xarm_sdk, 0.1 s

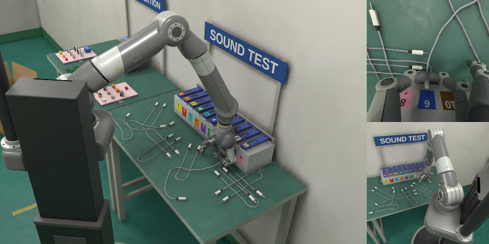R 314 -507 837, 1 -1 -100, 78 63 0, 0, tips 0 -13 158, 30 100 173, 0 8 160, -30 100 173. Base. Camera -973 -443 1912, 82 7 -57, 9 -100 1
arm.set_servo_cartesian([314.5, -506.9, 837.0, -179.9, 0.7, 129.0])
arm.set_gripper_position(0)
arm.move_thumb(0.0, -13.4, 157.7)
arm.move_index(30.3, 100.0, 173.3)
arm.move_middle(0.0, 8.0, 160.2)
arm.move_ring(-30.3, 100.0, 173.3)
base.move(0.0, 0.0, 0.0)

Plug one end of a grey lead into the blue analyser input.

arm.set_servo_cartesian([315.5, -509.0, 836.9, -180.1, 0.9, 128.8])
arm.move_thumb(0.0, -11.2, 156.3)
arm.move_index(30.3, 100.1, 173.2)
arm.move_middle(0.0, 3.3, 157.9)
arm.move_ring(-30.3, 100.1, 173.2)
base.move(-0.2, 0.0, 0.0)
